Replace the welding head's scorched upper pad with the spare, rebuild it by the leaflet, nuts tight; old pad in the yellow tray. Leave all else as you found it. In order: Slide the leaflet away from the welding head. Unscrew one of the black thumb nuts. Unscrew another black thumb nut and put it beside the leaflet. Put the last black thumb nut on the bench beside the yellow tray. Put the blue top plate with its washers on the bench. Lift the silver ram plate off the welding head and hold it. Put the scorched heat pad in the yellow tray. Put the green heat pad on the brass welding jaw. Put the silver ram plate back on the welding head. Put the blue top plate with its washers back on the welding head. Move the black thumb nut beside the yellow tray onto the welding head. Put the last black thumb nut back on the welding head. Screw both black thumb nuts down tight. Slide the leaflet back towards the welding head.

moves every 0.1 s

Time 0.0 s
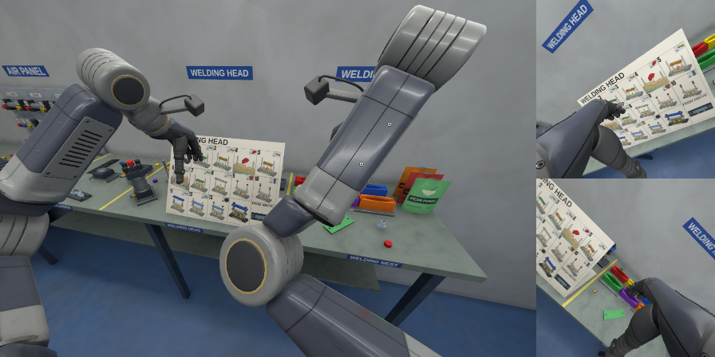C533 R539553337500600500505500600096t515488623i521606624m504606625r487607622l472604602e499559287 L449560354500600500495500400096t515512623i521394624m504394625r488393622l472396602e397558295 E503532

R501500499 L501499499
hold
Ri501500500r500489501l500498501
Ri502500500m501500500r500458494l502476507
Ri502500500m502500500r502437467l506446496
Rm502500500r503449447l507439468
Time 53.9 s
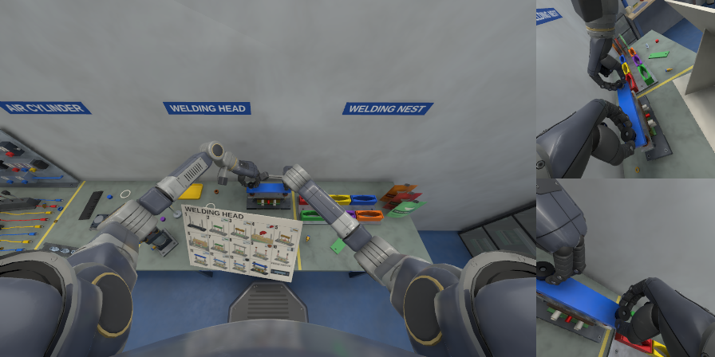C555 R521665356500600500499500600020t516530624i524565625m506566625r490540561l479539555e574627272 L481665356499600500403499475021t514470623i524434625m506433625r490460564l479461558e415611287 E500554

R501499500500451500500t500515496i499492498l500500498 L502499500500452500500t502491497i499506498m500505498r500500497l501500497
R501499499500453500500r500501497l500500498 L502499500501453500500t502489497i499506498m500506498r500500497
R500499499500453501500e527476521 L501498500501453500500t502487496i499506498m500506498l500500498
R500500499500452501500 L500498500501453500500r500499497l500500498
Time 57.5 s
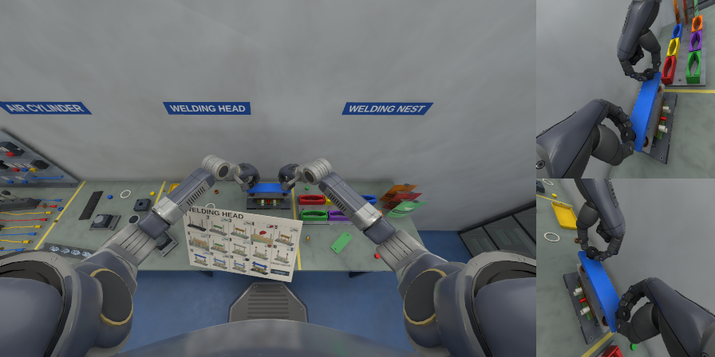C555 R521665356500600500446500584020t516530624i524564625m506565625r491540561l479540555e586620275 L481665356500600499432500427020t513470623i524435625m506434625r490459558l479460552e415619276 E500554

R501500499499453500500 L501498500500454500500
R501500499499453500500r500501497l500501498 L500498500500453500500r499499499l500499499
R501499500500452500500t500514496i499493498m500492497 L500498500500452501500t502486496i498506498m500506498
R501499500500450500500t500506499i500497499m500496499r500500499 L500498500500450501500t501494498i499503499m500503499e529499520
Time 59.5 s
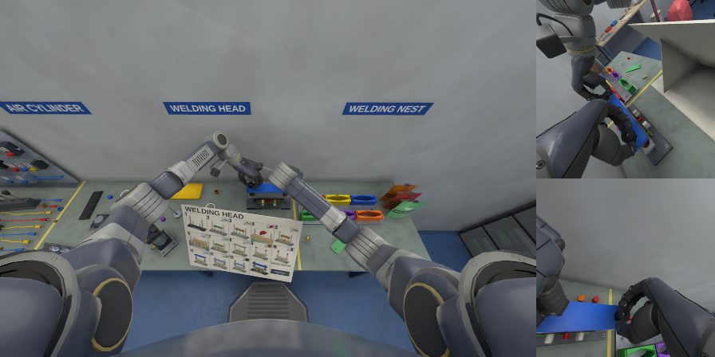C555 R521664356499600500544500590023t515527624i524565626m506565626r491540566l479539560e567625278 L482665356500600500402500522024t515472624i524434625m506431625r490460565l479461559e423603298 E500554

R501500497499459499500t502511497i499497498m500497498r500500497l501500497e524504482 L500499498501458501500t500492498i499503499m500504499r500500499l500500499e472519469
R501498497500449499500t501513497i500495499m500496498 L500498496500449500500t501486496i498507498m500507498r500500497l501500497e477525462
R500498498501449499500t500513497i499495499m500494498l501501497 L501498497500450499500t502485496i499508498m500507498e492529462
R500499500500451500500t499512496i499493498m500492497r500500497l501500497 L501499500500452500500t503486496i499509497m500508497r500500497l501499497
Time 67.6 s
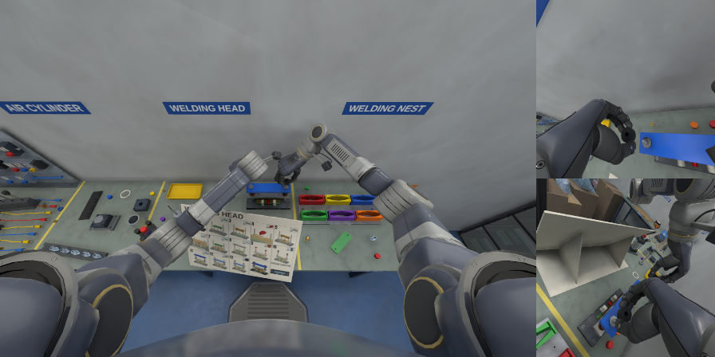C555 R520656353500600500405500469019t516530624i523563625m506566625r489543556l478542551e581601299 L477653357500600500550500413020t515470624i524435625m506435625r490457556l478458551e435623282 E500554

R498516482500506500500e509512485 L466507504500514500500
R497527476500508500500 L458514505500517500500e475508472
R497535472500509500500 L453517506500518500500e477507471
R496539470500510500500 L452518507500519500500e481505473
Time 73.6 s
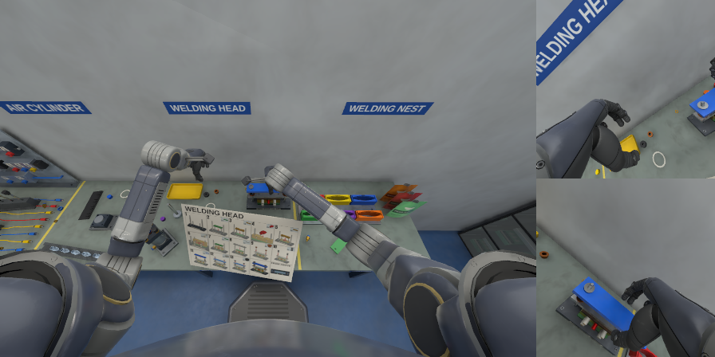C555 R502663355501600500493500600055t515512624i524582626m506582625r490540566l479539559e568624280 L439638353500600500499500400052t515487624i524420626m507420625r490460566l479461560e411622263 E500554

R494499506500511501500
hold
hold
hold
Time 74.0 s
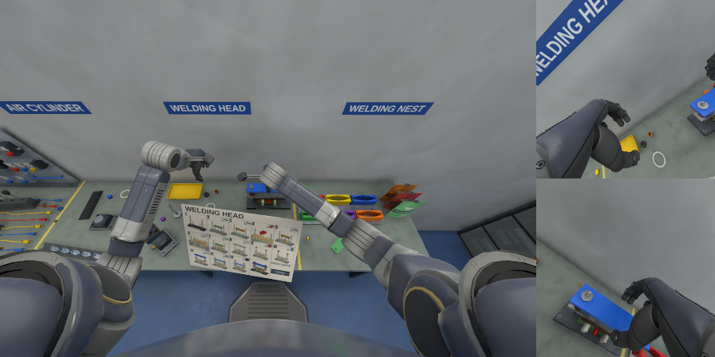C555 R501663356500600500500500600055t515512624i524582626m506582625r490540566l479539559e565623283 L439638353500600500499500400052t515487624i524420626m507420625r490460566l479461560e411622263 E500554

hold
R501500499 L501499499
R502500500 L502498498
hold
hold
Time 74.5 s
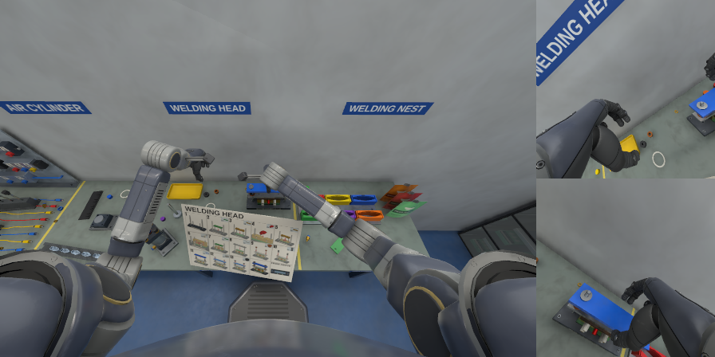C555 R501663356500600500500500600055t515512624i524582626m506582625r490540566l479539559e565623283 L439637352500600500499500400052t515487624i524420626m507420625r490460566l479461560e411622263 E500554

R501500498
R501504498
R501509499500501499500
R501512499
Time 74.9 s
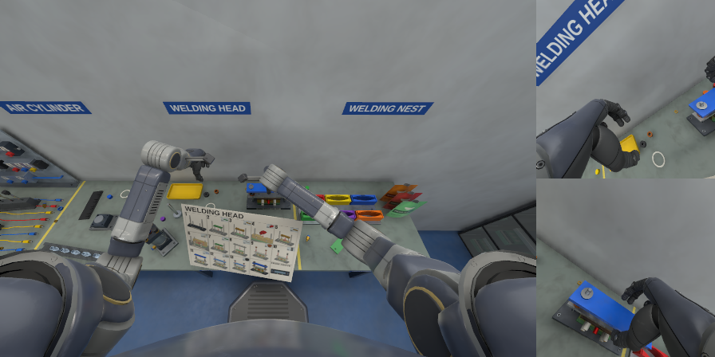C555 R502666356501600500501500600055t515512624i524582626m506582625r490540566l479539559e565623282 L439637352500600500499500400052t515487624i524420626m507420625r490460566l479461560e411622263 E500554

R500512499
R501510499
R501506499
L501499499
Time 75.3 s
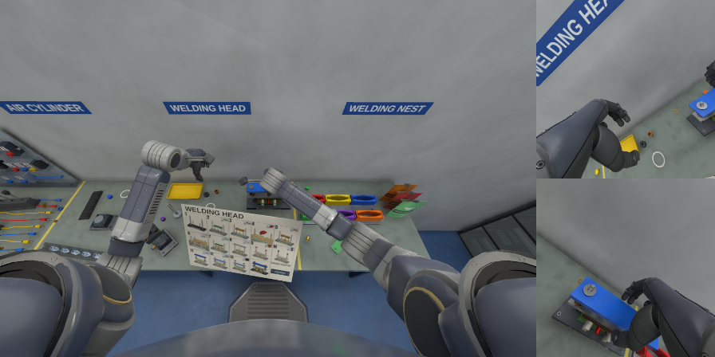C555 R502670356501600500501500600055t515512624i524582626m506582625r490540566l479539559e564624281 L439637352500600500499500400052t515487624i524420626m507420625r490460566l479461560e411622263 E500554

hold
Rt500504500i500496500m500496500
Rt500505500i500495500m500495500
Ri500495500m500495500
Rt500504500i500495500m500495500
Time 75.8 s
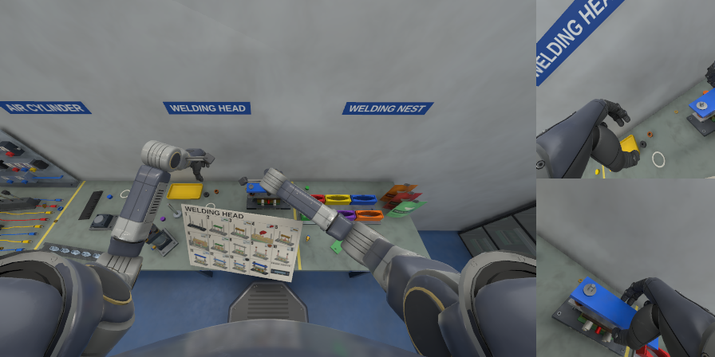C555 R502670356501600500501500600047t515516624i524577626m506578625r490540566l479539559e564624281 L439637352500600500499500400052t515487624i524420626m507420625r490460566l479461560e411622263 E500554

Rt500504500i500494500m500495500
Ri500499500m500499500
Rt499504500m500501500
Rt500504499i500496499m500497499
Rt501512498i499491498m500492498r500501498l500501498
Rt501519496i499487498m499488497r500500497l501500497
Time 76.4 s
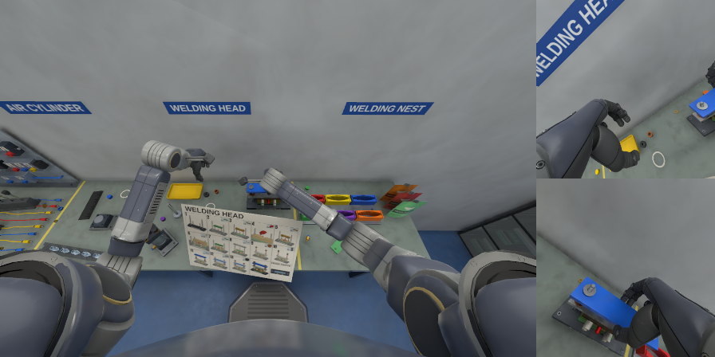C555 R502670356501600500501500600040t515520624i524575625m507575625r490540566l479539559e564624281 L439637352500600500499500400052t515487624i524420626m507420625r490460566l479461560e411622263 E500554

Rt501520496i499487498m499488497l501500497
R500497498i499487498r500500497l501500498
R501494498t502521495m500489497r500500497l500500498
R501490498l500500498
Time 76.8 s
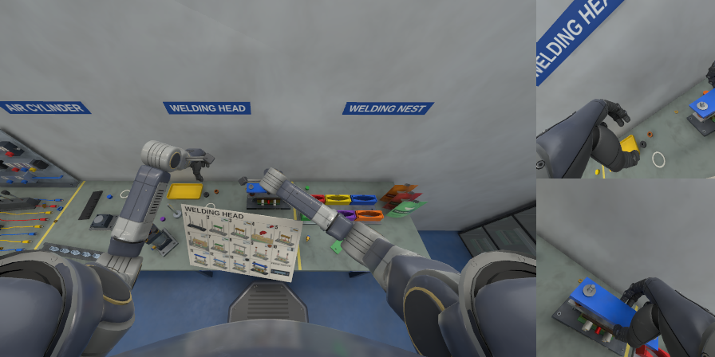C555 R502669356501600500501500600039t515520624i524574626m506574625r490540562l479539556e564624281 L439637352500600500499500400052t515487624i524420626m507420625r490460566l479461560e411622262 E500554

R501485498r500500497l500500498
R500482498
R500482499r500501497l500501498
R500483499
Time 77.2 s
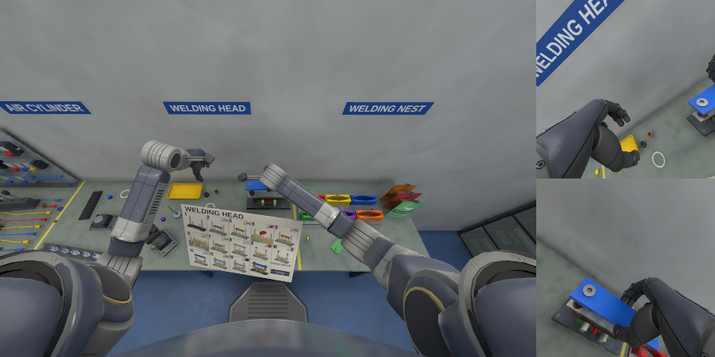C555 R502663356501600500501500600039t515520624i524574626m506574626r490540559l479540553e564623282 L439637352500600500499500400052t515487624i524420626m507420625r490460566l479461560e411622262 E500554

R501485498e502495506
R501491498r500501498l500501499
R501496500
hold
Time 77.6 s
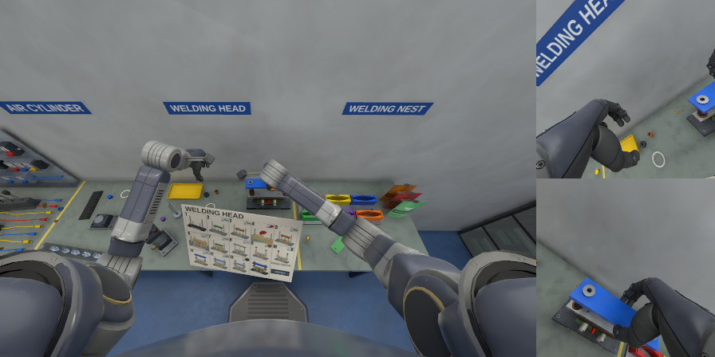C555 R502660356501600500501500600039t516520624i524573626m506574626r490541557l478541552e565622284 L439637352500600500499500400052t515487624i524420626m507420625r490460566l479461560e411622263 E500554

Rr500502499l500501499
hold
hold
R500497499
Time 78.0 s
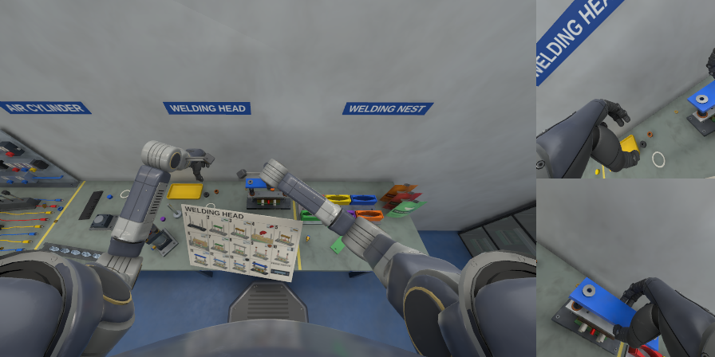C555 R502660356501600500501500600039t516520624i524573626m506574626r490543556l478542551e565622284 L439637352500600500499500400052t515487624i524420626m507420625r490460566l479461560e411622263 E500554

hold
hold
hold
R503494498
R506489497
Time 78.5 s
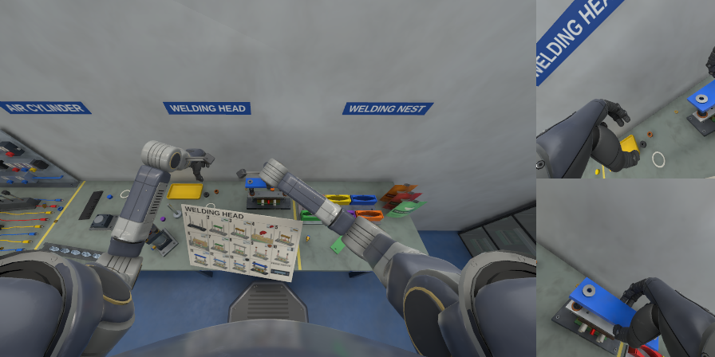C555 R501659356501600500501500600039t516520624i524573626m506574626r490543556l478542551e565622284 L439637352500600500499500400052t515487624i524420626m507420625r490460566l479461560e411622263 E500554

R514490495
R524495492500501501500
R536497488500502501500
R546498485500503500500e518513467
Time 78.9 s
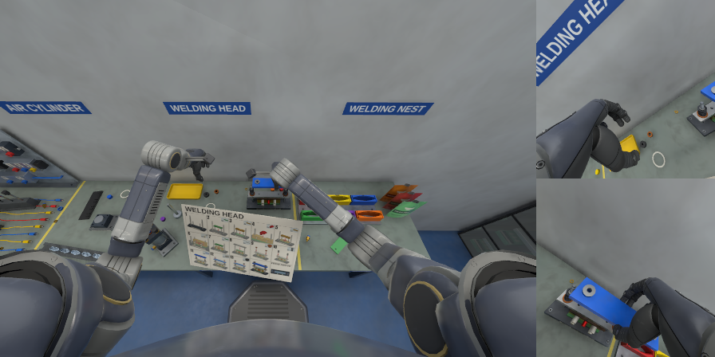C555 R512656353500600500502500600039t516520624i524573626m506574626r490543556l478542551e570625277 L439638352500600500499500400052t515487624i524420626m507420625r490460566l479461560e411622263 E500554

R550499483500503500500e516513462
R551499483500503500500e509513458
R551499484500502499500e501512457
R550499484500502499500e494511459
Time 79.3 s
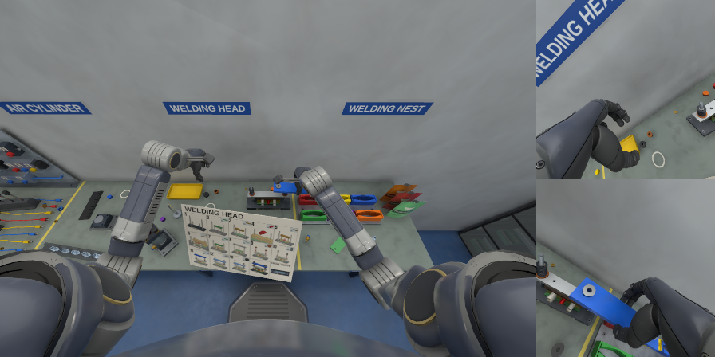C555 R534656346500600500506500600039t516520624i524573626m506574626r490543556l478542551e573632258 L439637352500600500499500400052t515487624i524420626m507420625r490460566l479461560e410622263 E500554

R551499484500503500500e487509461
R551499483500503500500e480507466
R551499483500503499500
R552499483500503499500
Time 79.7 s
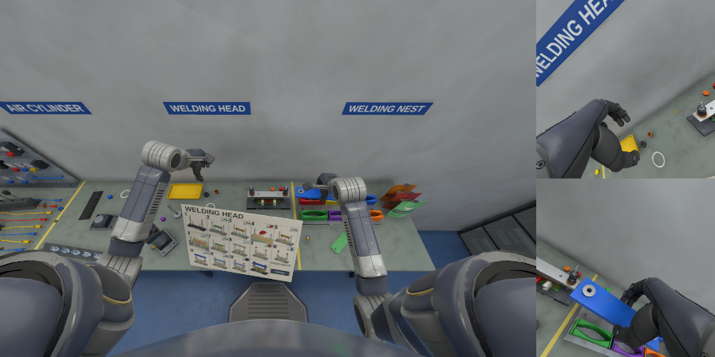C555 R556656340500600501511499599039t516520624i524573626m506574626r490543556l478542551e564635242 L439637353500600500499500400052t515487624i524420626m507420625r490460566l479461560e410622263 E500554

R552499483499503500500
R551499484499503500500
R551500484500502499500
R551500483500502499500
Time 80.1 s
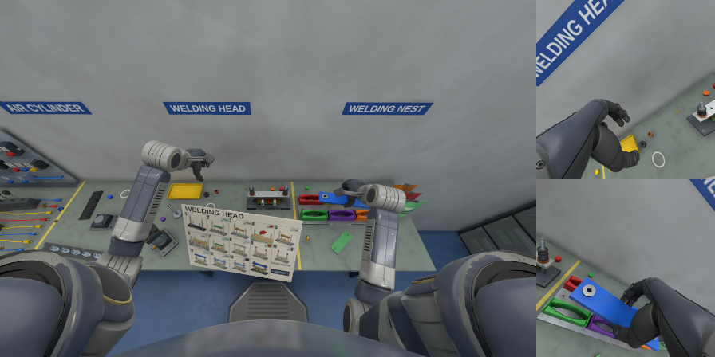C555 R579656333500600500515500599039t516520624i524573626m506574626r490543556l478542551e557636239 L439638353500600500499500400052t515487624i524420626m507420625r490460566l479461560e410622263 E500554

R551499483500503500500
R551498483500503500500
R551499483500503500500e524498498
R551499484500503499500
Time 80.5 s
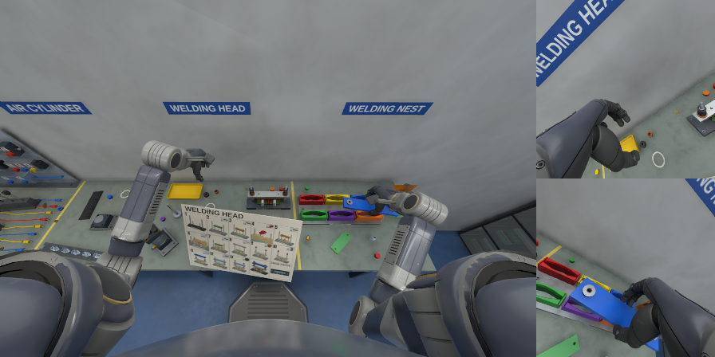C555 R599656327500600500518500598039t516520624i524573626m506574626r490543556l478542551e563635239 L439637353500600500499500400052t515487624i524420626m507420625r490460566l479461560e410622263 E500554

R551499483500503499500e523496501
R550498484500503500500e523495502
R549499484500503500500
R548502484500503500500
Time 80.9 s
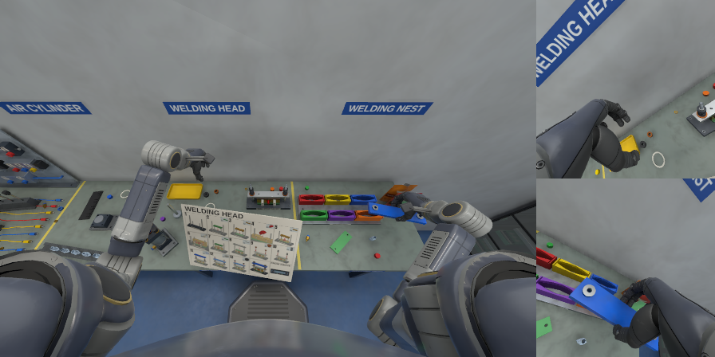C555 R624657319500600500523500597039t516520624i524573626m506574626r490543556l478542551e574633239 L439637353500600500499500400052t515487624i524420626m507420625r490460566l479461560e410622263 E500554

R543509486
R536518488500502499500
R526530491
R516539493
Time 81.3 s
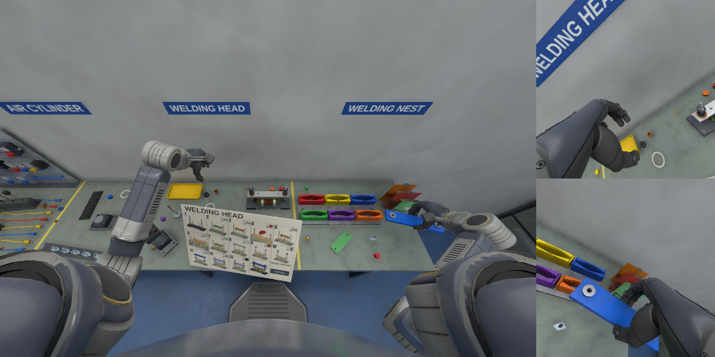C555 R640665315500600500526500597039t516520624i524573626m506574626r490543556l478542551e580631239 L439637353500600500499500400052t515487624i524420626m507420625r490460566l479461560e410622263 E500554

R507546497
R501550499e496501500
R498550499e498501500
R498547499
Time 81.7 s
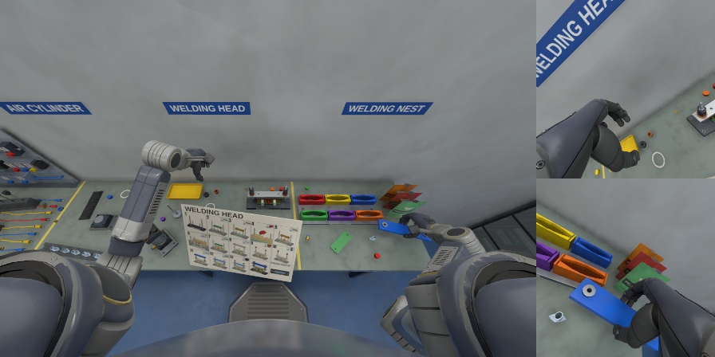C555 R643687314500600500526500597039t516520624i524573626m506574626r490543556l478542551e579631239 L439637353500600500499500400052t515487624i524420626m507420625r490460566l479461560e410622263 E500554

R498539499
R499529499
R499519499500501500500
R499513499
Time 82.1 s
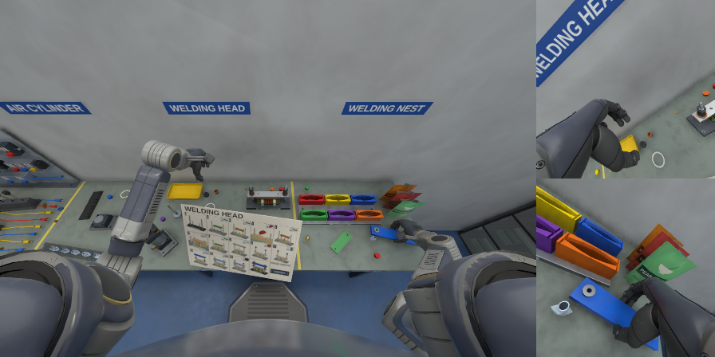C555 R642702314500600500527500596039t516520624i524573626m506574626r490543556l478542551e580631241 L439637353500600500499500400052t515487624i524420626m507420625r490460566l479461560e410622263 E500554

R499507500
R499503500501500500500t502516497i499490498m500492498
R500501499t501505499i499497499m500497499
Rt500499500i500501500m500501500
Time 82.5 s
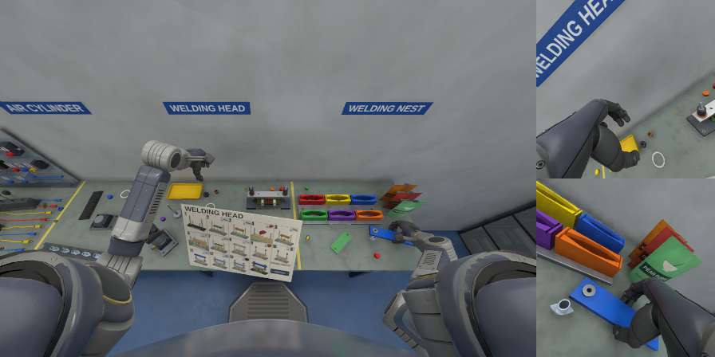C555 R642704314500600500527500596039t516519624i524574626m507574626r490543556l478542551e581631242 L439637353500600500499500400052t515487624i524420626m507420625r490460566l479461560e410622263 E500554

R499500499t500498500i500502500m500502500
Rt500497500i500503500m500503500
Rt500496500i500504500m500504500
Rt500495500i500506500m500505500r500498504l501498502
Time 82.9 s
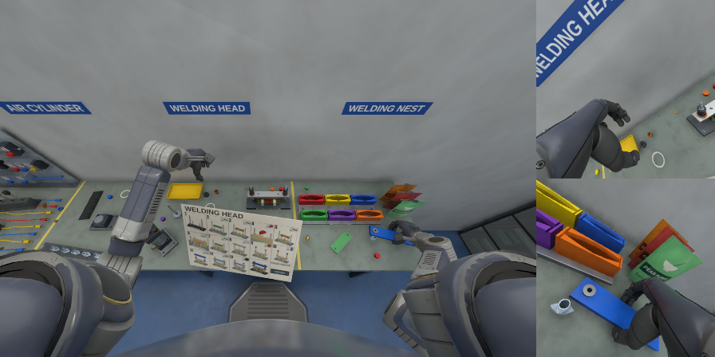C555 R642705314500600500527500596048t516515624i524578626m507578626r490543556l478542551e581631242 L439637353500600500499500400052t515487624i524420626m507420625r490460566l479461560e410622263 E500554

Ri500504500r500499504l500499503
Rt499498500m500504500r500498507l501498506
Rm500501500l500499503
R500498499r500500504l501498503
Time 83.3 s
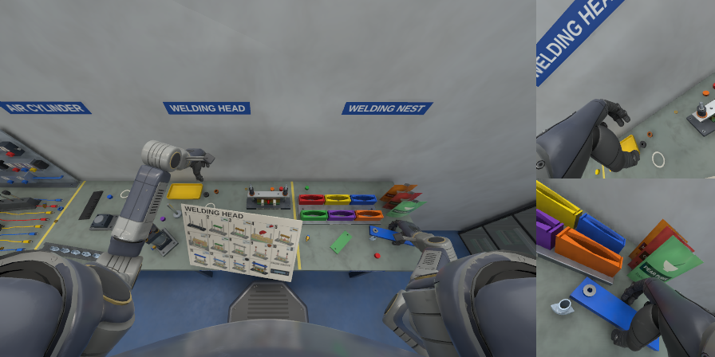C555 R642705314500600500527500596054t515512624i524581626m507581626r490541563l478540556e581631242 L439637353500600500499500400052t515487624i524420626m507420625r490460566l479461560e410622263 E500554

R500493499r500500502l501499503
R500486499t500505500i500496500m500496500r500500503l501500503
R499478498i500495500m500495500
R499470499t500505500i500495500m500495500l500500501
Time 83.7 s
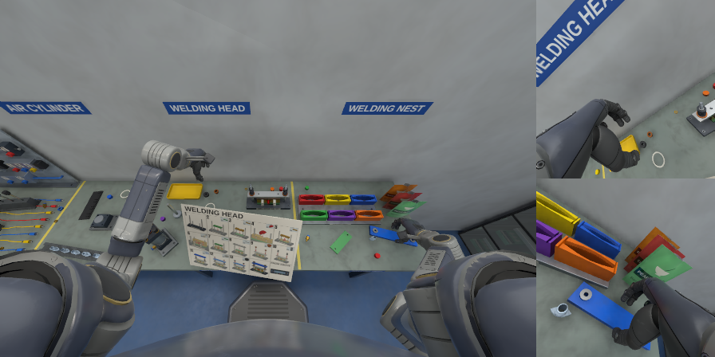C555 R642697314500600501527500596046t515516624i524577626m507577626r490541566l479539559e579631241 L439637353500600500499500400052t515487624i524420626m507420625r490460566l479461560e410622263 E500554

R499460499t500503500
R499452499t501510499i499495499m499495499r500500498l500500499e501499494
R500448499t500501500i500499500m500499500r500499500l500500501
R499447499m500501500
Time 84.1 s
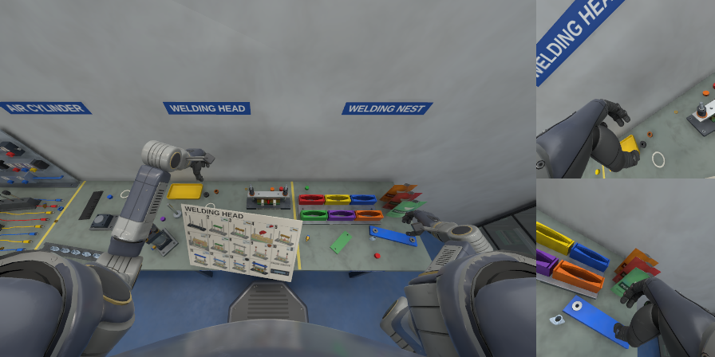C555 R642679314500600501527499596036t516522624i523573625m506573625r490540565l479539559e579631238 L439637353500600500499500400052t515487624i524420626m507420625r490460566l479461560e410622263 E500554

R493451501500499500500i500502500r500500501l500500501
R486456504m500501500
R476465507500499500500
R466476509500498501500
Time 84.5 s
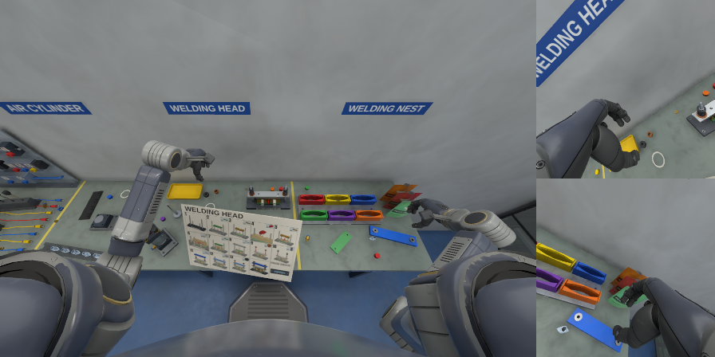C555 R634659316501600501526499597041t515519624i524575625m506575625r490540566l479539560e579631239 L439637353500600500499500400052t515487624i524420626m507420625r490460566l479461560e410622263 E500554

R457487512500497501500
R452494514500497500500
R449498514500497500500e477506500
R449499514500497500500
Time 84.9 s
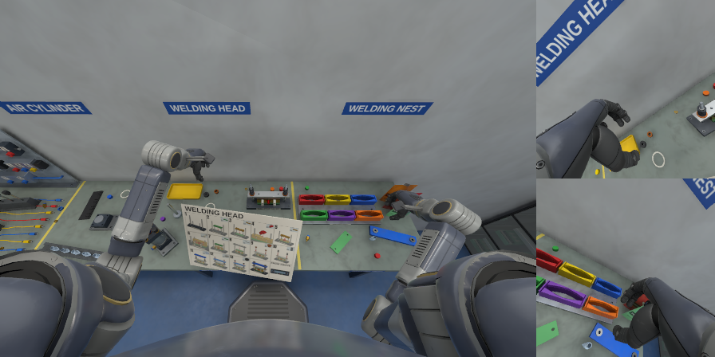C555 R613656323500600500521500598041t515519624i524575625m506575625r490540566l479539560e569634239 L439637353500600500499500400052t515487624i524420626m507420625r490460566l479461560e410622263 E500554

R450499514500497500500
R450499514
R449500515500498501500
R449500515500497501500
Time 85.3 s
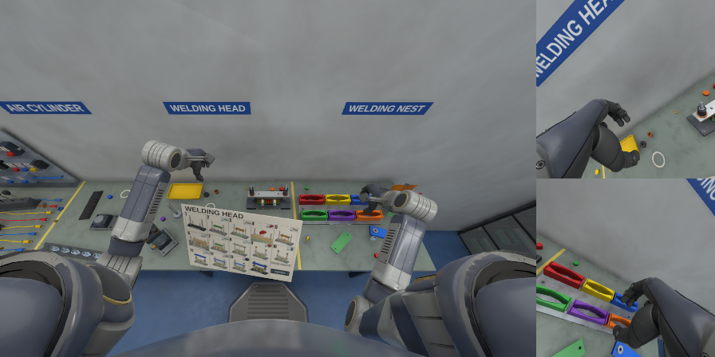C555 R591656329500600500518500598041t515519624i524575625m506575625r490540566l479539560e559636239 L439637353500600500499500400052t515487624i524420626m507420625r490460566l479461560e410622263 E500554

R450500514500497500500
R450500514500497500500
R450499514500497500500
R450499514500497500500
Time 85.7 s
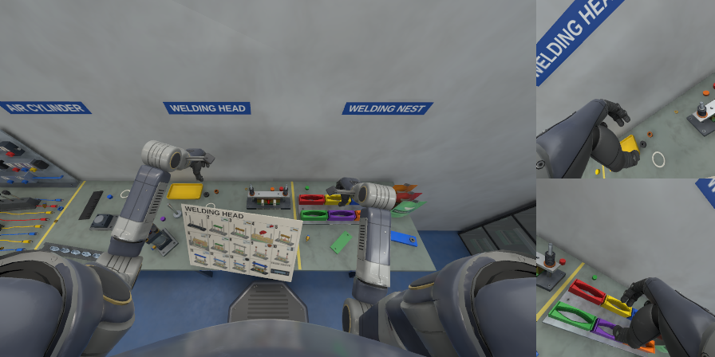C555 R568656336500600500513500599041t515519624i524575625m506575625r490540566l479539560e557636239 L439637353500600500499500400052t515487624i524420626m507420625r490460566l479461560e411622263 E500554

R450500514501497500500e521498509
R450500514501497501500e528497516
R451500514500497501500e529495526
R450500515500497500500e526492534
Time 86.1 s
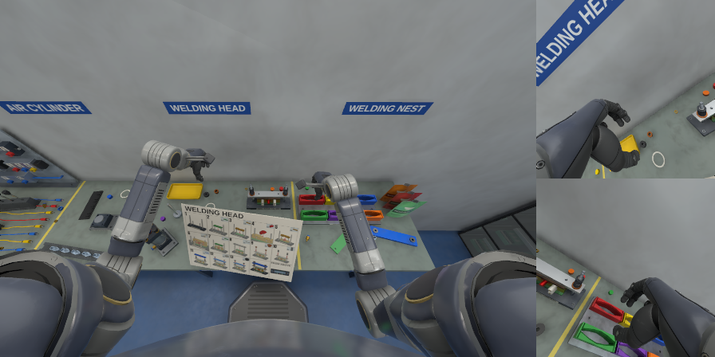C555 R546656343501600500508500600041t515519624i524575625m506575625r490540566l479539560e568635246 L439637353500600500499500400052t515487624i524420626m507420625r490460566l479461560e410622263 E500554

R450499515500498500500e520490540
R449499514500498501500e512489543
R449499514500497501500e504488545
R450500514501497501500e496486544
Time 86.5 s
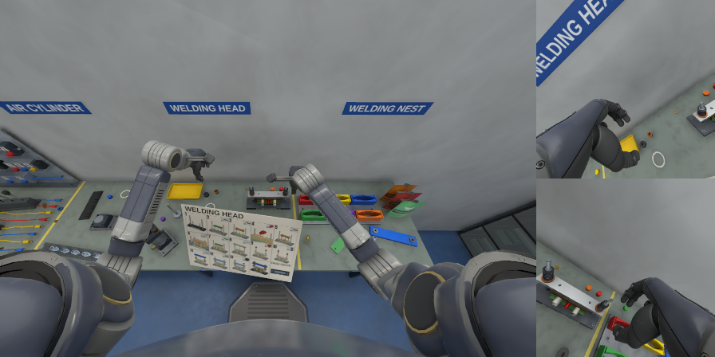C555 R523656350501600500505500600042t515519624i524575625m506575625r490540566l479539560e573629265 L439637352500600500499500400052t515487624i524420626m507420625r490460566l479461560e410622263 E500554

R451503513501497501500
R454509512
R463518510500498501500
R472526507
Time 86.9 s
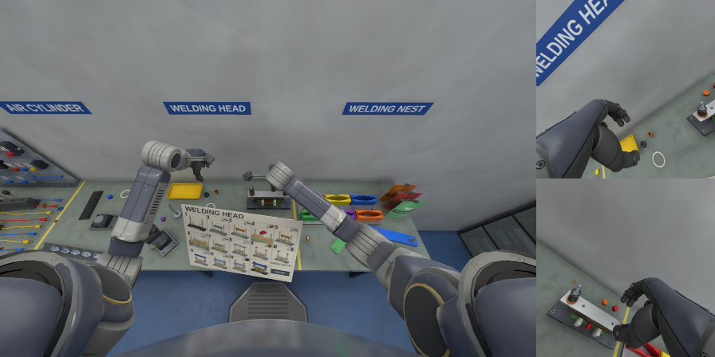C555 R506661355500600500502500600042t515519624i524575625m506575625r490540566l479539560e567625280 L439637352500600500499500400052t515487624i524420626m507420625r490460566l479461560e411622263 E500554

R484534504501499500500
R493536501501499500500
R498523499e499501499
R501507499
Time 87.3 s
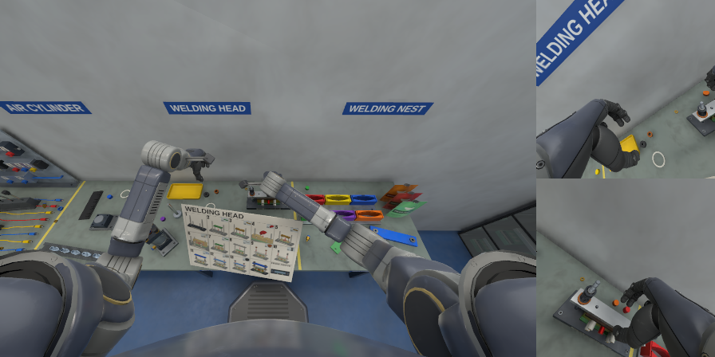C555 R501674356500600500500500600042t515519624i524575625m506575625r490540566l479539560e564625280 L439637352500600500499500400052t515487624i524420626m507420625r490460566l479461560e411622263 E500554

R502500499
hold
R500500499
R500505499
R501510499
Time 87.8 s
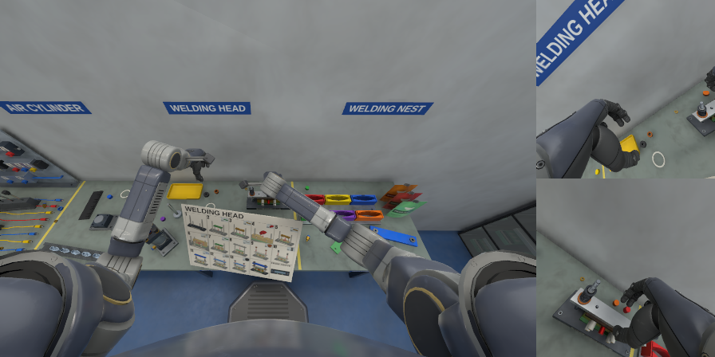C555 R501675356500600500500500600042t515519624i524575625m506575625r490540566l479539560e564625280 L439637352500600500499500400052t515487624i524420626m507420625r490460566l479461560e411622263 E500554

R501508499
hold
hold
hold
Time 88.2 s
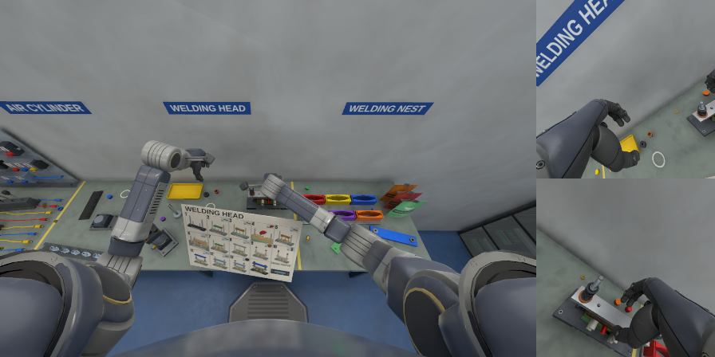C555 R501678356500600500500500600042t515519624i524575625m506575625r490540566l479539560e564625280 L439637352500600500499500400052t515487624i524420626m507420625r490460566l479461560e411622263 E500554

Le493495501
L501499499e481486502
Le473479503
Le471475503
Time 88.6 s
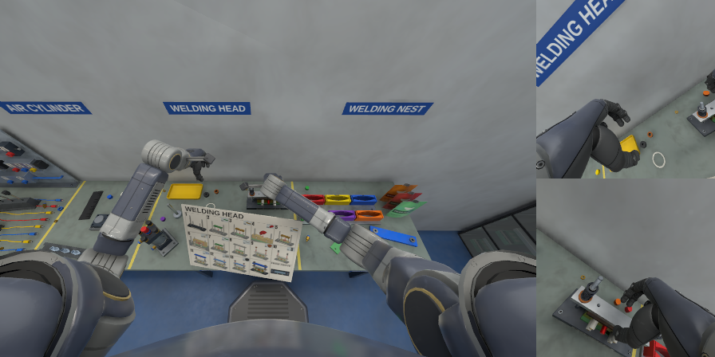C555 R501678356500600500500500600042t515519624i524575625m506575625r490540566l479539560e564625280 L439637352500600500499500400052t515487624i524420626m507420625r490460566l479461560e404617263 E500554

Le472473504
Le473470506
Le475468507
Le477466507
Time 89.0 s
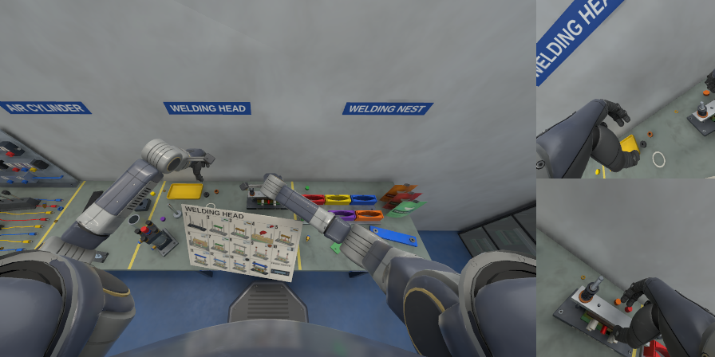C555 R501678356500600500500500600042t515519624i524575625m506575625r490540566l479539560e564625280 L439638352500600500499500400052t515487624i524420626m507420625r490460566l479461560e392604265 E500554

Le479464508
Le483465509
Le491477507
hold
